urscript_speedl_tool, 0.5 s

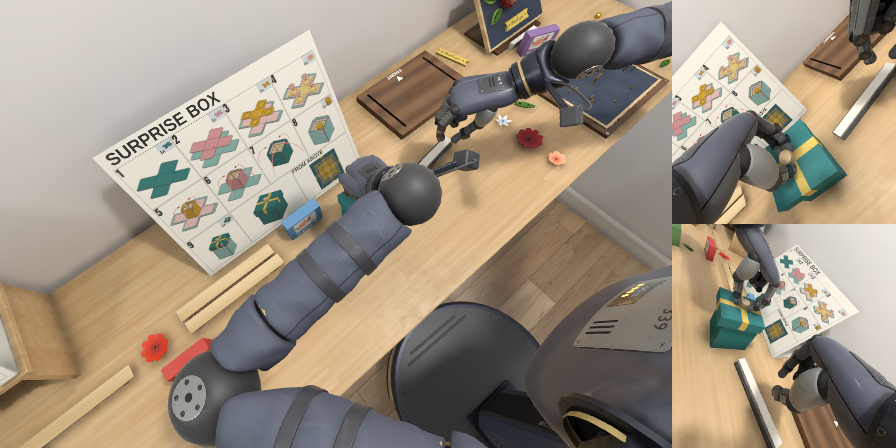R 185 510 408, -21 98 1, -98 -21 5, 4, tips 15 33 124, 16 61 125, 6 44 74, -10 40 66, -21 39 60. L 35 530 291, 2 100 1, 43 1 -90, 13, tips 15 -31 124, 24 -59 125, 6 -60 125, -10 -43 56, -22 -42 51. Base. Camera 653, -6 91 41, 100 6 0

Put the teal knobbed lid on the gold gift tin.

speedl(in_tool([0.000, 0.000, 0.000, 0.00, 0.00, 0.00]), a=5) # right
rq_move(245) # right
set_thumb([0.000, 0.000, 0.000]) # right
set_index([0.000, 0.000, 0.000]) # right
set_middle([0.000, 0.000, 0.000]) # right
set_ring([0.000, 0.000, 0.000]) # right
set_little([0.000, 0.000, 0.000]) # right
speedl(in_tool([0.000, -0.002, 0.041, 0.00, 0.00, 0.00]), a=5) # left
rq_move(254) # left
set_thumb([0.000, 0.000, 0.000]) # left
set_index([0.000, 0.000, 0.000]) # left
set_middle([0.000, 0.000, 0.000]) # left
set_ring([0.000, 0.000, 0.000]) # left
set_little([0.000, 0.000, 0.000]) # left
set_base([0.000, 0.000, 0.000])
